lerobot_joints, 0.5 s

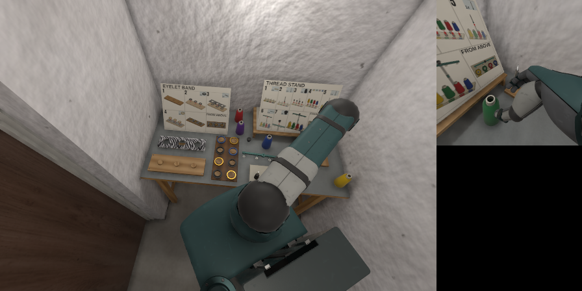R joints 70 80 88 -37 49, 299 -568 137, 54 -17 -82, -30 -95 0, 56, tips 15 12 124, 21 82 125, 4 82 125. Torso joints 917. Base. Camera 1 143 1073, 46 -23 -86, -44 -90 0
{"j1.pos": 70.4, "j2.pos": 80.3, "j3.pos": 88.3, "j4.pos": -37.5, "j5.pos": 49.1, "grip.pos": 58, "thumb_x.pos": 15.5, "thumb_y.pos": 11.5, "thumb_z.pos": 124.2, "index_x.pos": 20.7, "index_y.pos": 82.3, "index_z.pos": 125.2, "middle_x.pos": 4.4, "middle_y.pos": 82.2, "middle_z.pos": 124.9, "t1.pos": 916.9, "forward.pos": 0.0, "left.pos": 0.0, "turn_left.pos": 0.0}

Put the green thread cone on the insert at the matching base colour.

{"j1.pos": 68.3, "j2.pos": 88.4, "j3.pos": 77.7, "j4.pos": -35.1, "j5.pos": 48.9, "grip.pos": 58, "thumb_x.pos": 15.5, "thumb_y.pos": 11.5, "thumb_z.pos": 124.2, "index_x.pos": 20.7, "index_y.pos": 82.5, "index_z.pos": 125.2, "middle_x.pos": 4.4, "middle_y.pos": 82.3, "middle_z.pos": 124.9, "t1.pos": 916.9, "forward.pos": 0.1, "left.pos": 0.0, "turn_left.pos": 0.0}
